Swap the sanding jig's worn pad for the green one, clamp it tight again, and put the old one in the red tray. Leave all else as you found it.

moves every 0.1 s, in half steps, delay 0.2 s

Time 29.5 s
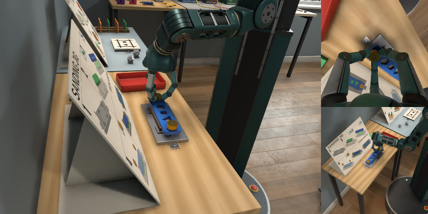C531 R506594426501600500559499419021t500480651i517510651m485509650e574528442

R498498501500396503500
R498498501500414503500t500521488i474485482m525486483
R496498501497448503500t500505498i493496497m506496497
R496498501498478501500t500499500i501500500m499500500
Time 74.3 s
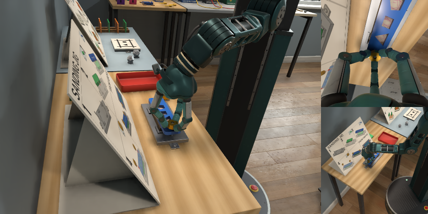C531 R517594388501600501598499518021t500481650i517510651m485509650e578528438

Rt500499500i500500501m499500500
Rt500499500i501500500
R498500501500514500500t500499499i501501499m499500499
R500500500500550500500t500499499i502501499m499500499
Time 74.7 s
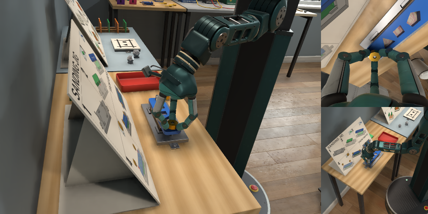C531 R517593388500600500587500549025t500479651i518511652m482510651e580529442

R501500502500582500500t500494500i505503500m495503500
R502500499500600500500t500492501i506503501m493504501
R500500497500608500500i505503501
R500500497500612500500t500497501m496502501
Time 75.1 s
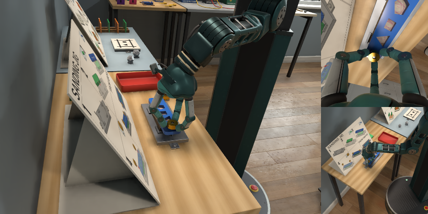C531 R517593389500600500599500510033t500475651i522513651m479512651e579528440

R499500498502614499500t500499501
R499500498500614497500
R499500498500612497500
R500500500502612499500
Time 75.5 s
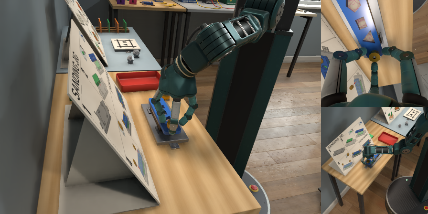C531 R516593388500600500576500435043t500470652i525515652m474515652e572525429

R500498500502608499500t500502500i499499500m501499500
R500498500502574499500t500507500i494497500m506497500
R500498500500534497500t500506500i496498500m504498500
Rt500509497i488493496m512493496
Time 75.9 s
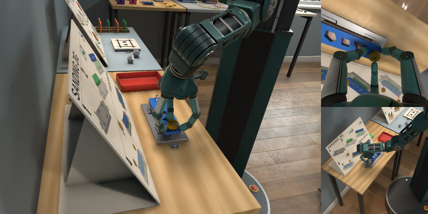C531 R516593388499600500509500400041t500471652i525514652m475515652e562518419

R500500500500498500500t500501500i500500501m500500501
Rt500503501i498499501m502499501
R500500500500490500500t500506498i490494496m509495496
R500500500499456498500t500522489i471484482m528484482
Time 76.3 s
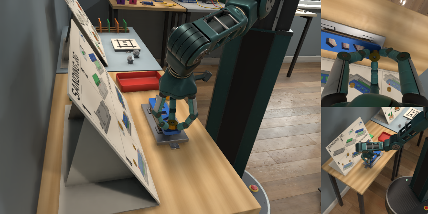C531 R516593388500600500502500400028t500478651i519511652m481511652e560517417

R500500500500416500500t500533478i460477466m539477467
R500498500498392501500t500531481i463479469m536479471
R501498502498388501500m535480472
R501498502500388503500t500530481i464479470
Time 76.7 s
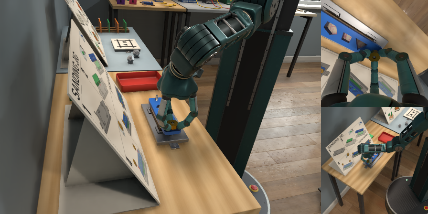C531 R517594388501600500542500409021t500481651i517510651m484509650e564520420

R500498500500388503500t500529482i466480472m533481474
R498498501498388501500t500528483i466480473m532481475
R498498501498388501500i467480474m532481476
R498496501498394501500i467480474m531481476
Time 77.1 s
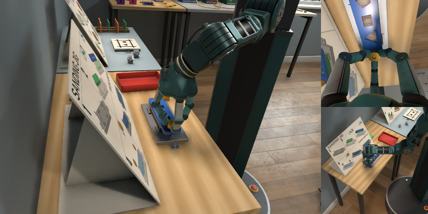C531 R517594388500600501595500468021t500481651i517510651m484509650e574526431

R498496501498400501500t500526485i469481476m530482478
R497496500498426501500t500513494i484490491m516491492
R497496500498462501500t500499500i499500500m501500500
Ri501500500m499500500
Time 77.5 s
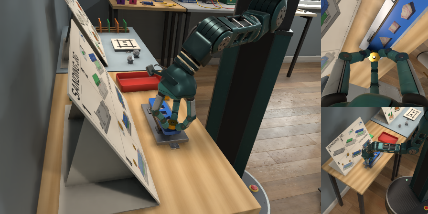C531 R517594388500600501592500540022t500481651i517510651m484509651e580529441

R497498500499500498500t500499499i501500499
R499500498499528498500t500498499i501501499m499500499
R502502499499566498500t500497500i502501500m499501499
R502502499500592500500t500493501i507504500m495503499
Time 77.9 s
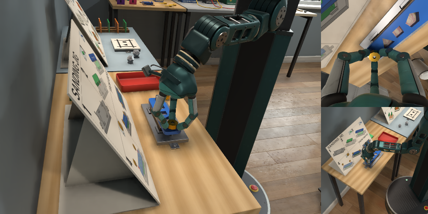C531 R516593388500600500588500547027t500479651i519511652m481511652e580529442

R500502500502604499500i507504501m493504501
R500500500502610499500t500495501i505503501m494503501
R500500497500614500500
R500500497500614500500
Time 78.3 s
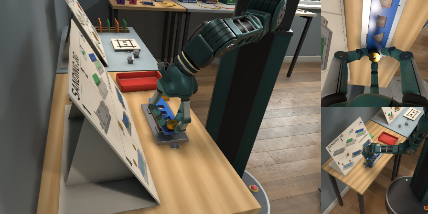C531 R516593388500600500599500483040t500472652i525514652m476514652e577528437

R500500500502612499500
R501500502500612497500t500499500
R500500500500614497500
R500500500500598497500t500504500i496498500m503498500
